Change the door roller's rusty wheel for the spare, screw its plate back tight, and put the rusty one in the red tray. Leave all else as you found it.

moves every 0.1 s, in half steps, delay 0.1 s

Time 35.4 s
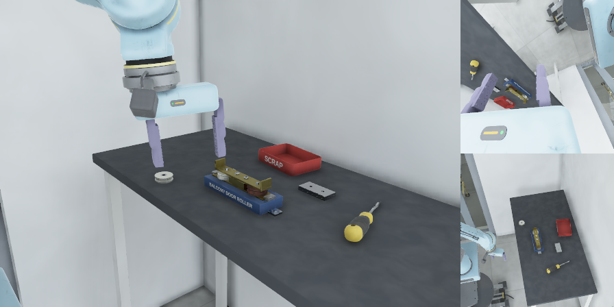C519 R478548375509599495404507472072e399470356

hold
B505500500
B518500500
B533500500
B543500500
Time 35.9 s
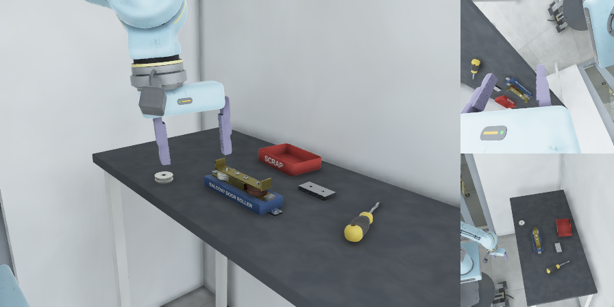C519 R481548378509599495404507472072e401470358

B543500500
B533500500
B517500500
hold
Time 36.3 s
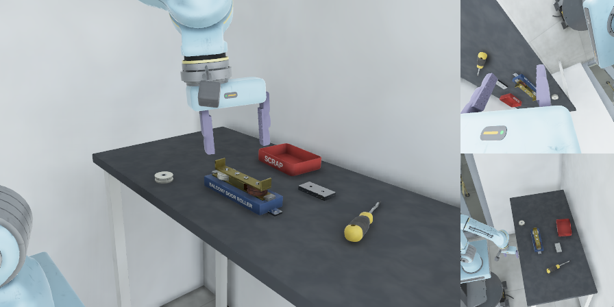C519 R495548389509599495404507472072e415470369

hold
hold
hold
hold
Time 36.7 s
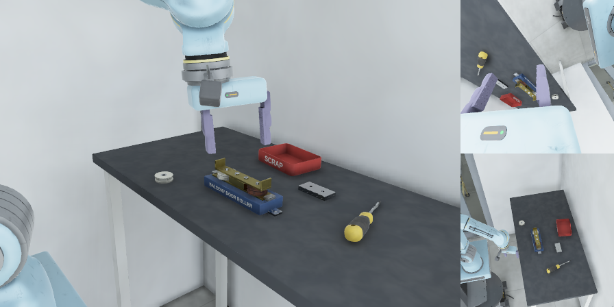C519 R494548389509599495404507472072e416470369

hold
R509504505507514503476
R522506511515530508500
R535512519524548513500
R544516526531564516500
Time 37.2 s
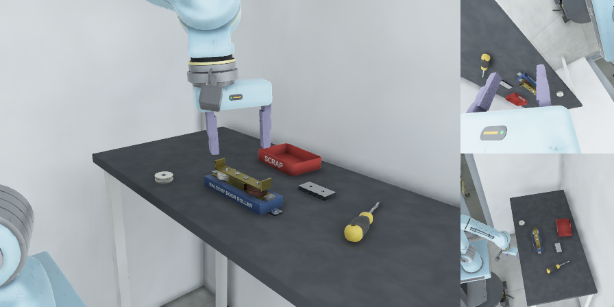C519 R496549390506600500402506483058e419470370

R553518529533572521500
R555518530536578525500
R557520530534580527500
R557522530531580530500
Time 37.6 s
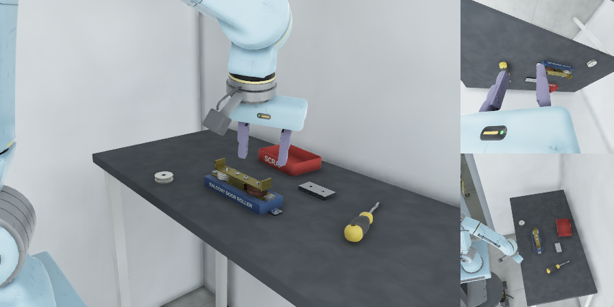C519 R507553396497597524407488535048e434471373

R557524528529580534500
R555524528529578536500
R557524528530578538500
R559526528530578540500
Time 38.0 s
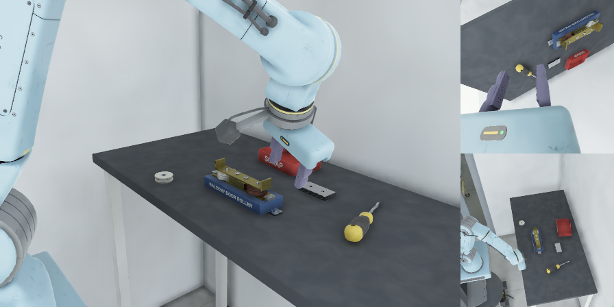C519 R520558402496587548449456574048e449475376

R558528526528576542500
R556530526529574544500
R556530526529574546500
R558530524529572548500
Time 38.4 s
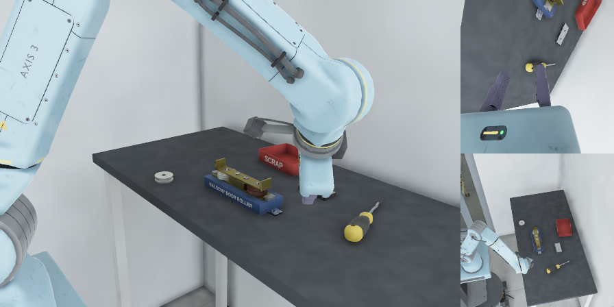C519 R534565409505572569522432570048e466483379

R558532524529570548500
R558534524529570548500
R558536524532570552500
R558538522534568552500
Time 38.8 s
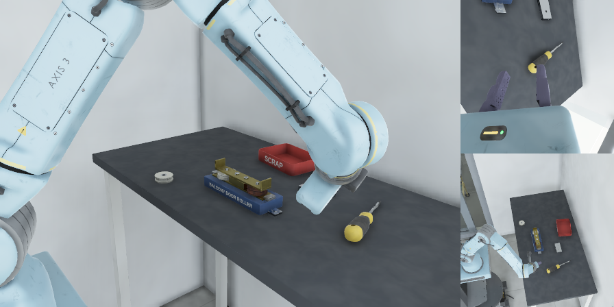C519 R546571414518561577570437534048e474488382

R558540522536568551500
R555540520535566549500
R553538517535562547500
R547536517532554542500
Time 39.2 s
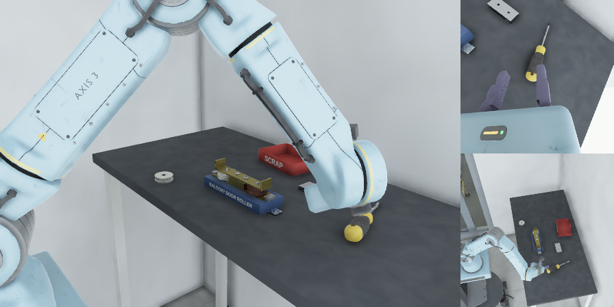C519 R558580418537551578592468477048e483496388

R534526513525540531500
R522516509515526520500
R510508503508514511500
hold
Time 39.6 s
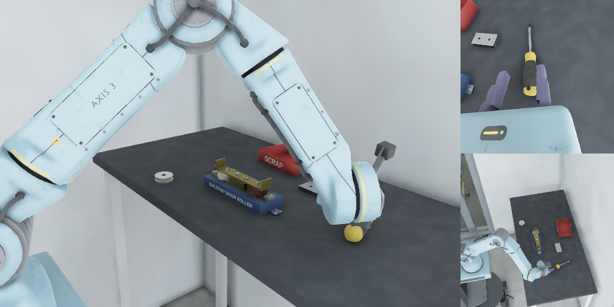C519 R567586421549547573584498445048e487502393

R500500500
hold
R500500500500500500500
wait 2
R501518504
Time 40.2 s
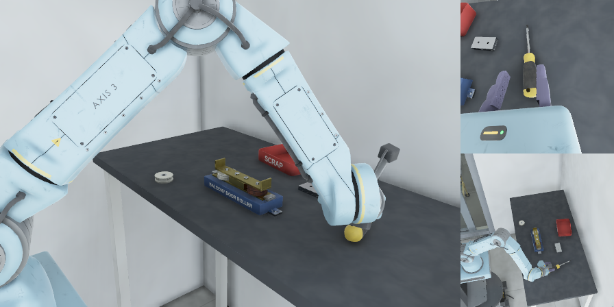C519 R567586421550547573583500444048e487502393

R501536506
R501550508500502500500
R501554508
R499548510
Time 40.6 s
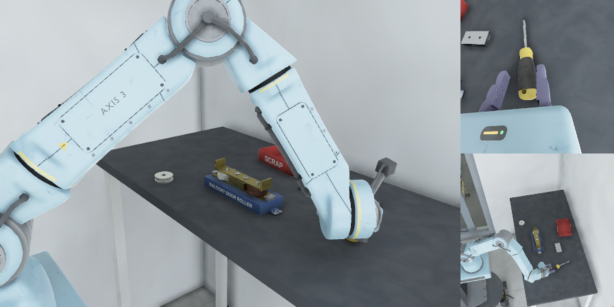C519 R567595422550547573582500443048e491506394

R499534508
R497516505
R496506503
hold
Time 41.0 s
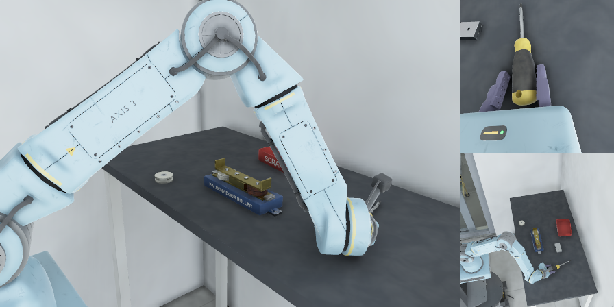C519 R567601424550547573582500443048e494511396

hold
R500500500500500500460
R500500500500500500460
R500500500500500500460
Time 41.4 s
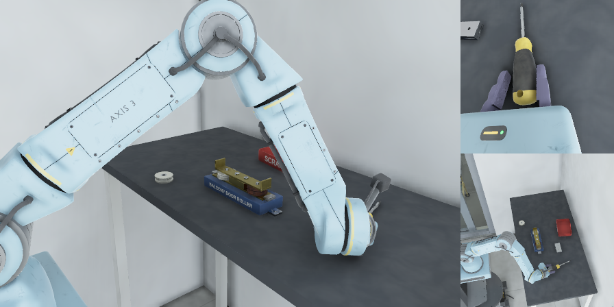C519 R567601424550547573582500443041e494511396

R500500500500500500464
hold
hold
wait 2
R500480500
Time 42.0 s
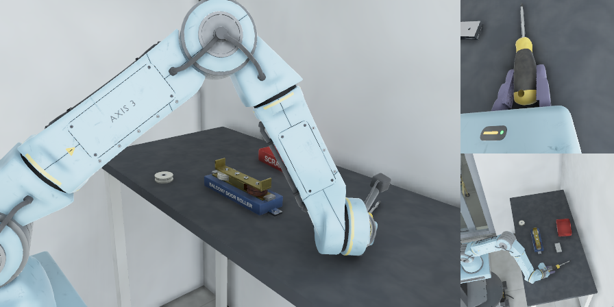C519 R567601424550547573582500443033e494511396

R500456500
R494430501496500503500
R488414502491500505500
R475408508477498509500
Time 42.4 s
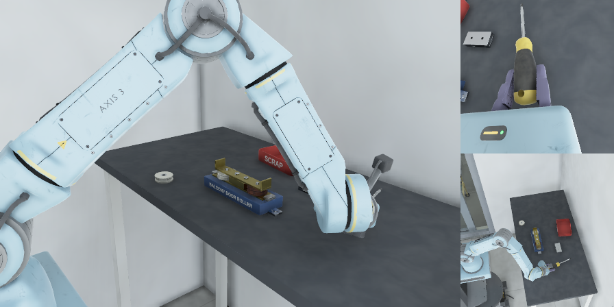C519 R566590424549549571582500443033e489505396

R465414511466498515500
R464424515462498516500
R466436517464496515500e432464530
R468442519466496513500
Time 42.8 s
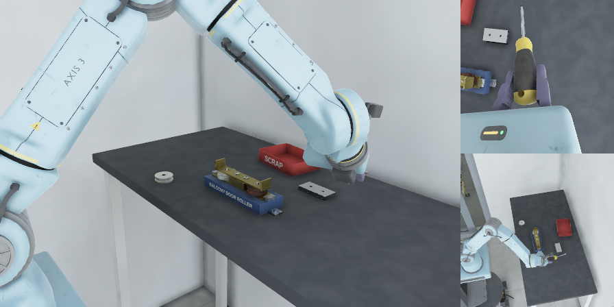C519 R559572426542570557584495445033e472490398

R467442525464496513500
R468444527462494514500
R468442533460490514500
R463442538456488515500
